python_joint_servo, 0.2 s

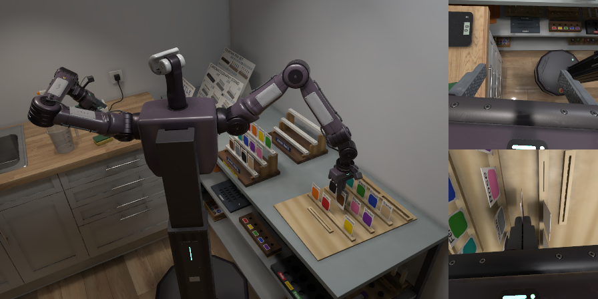R joints 6 135 -114 102 13 33 58, -60 -644 124, 0 1 -100, -37 93 1, 0. L joints 42 131 -35 117 -54 66 50, 332 380 360, 22 -60 -77, -94 -35 0, 110. Torso joints 779. Base. Camera -1214 -172 1162, 82 0 -57, -3 -100 -5
right.servo_j([0.106, 2.358, -1.992, 1.781, 0.225, 0.583, 1.015])
right.gripper.move(0.000)
left.servo_j([0.740, 2.279, -0.615, 2.049, -0.938, 1.143, 0.867])
left.gripper.move(0.110)
torso.move(0.779)
base.move(0.000, 0.000, 0.000)

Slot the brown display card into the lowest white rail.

right.servo_j([0.044, 2.394, -1.824, 1.834, 0.148, 0.568, 1.077])
left.servo_j([0.739, 2.280, -0.616, 2.047, -0.937, 1.144, 0.865])
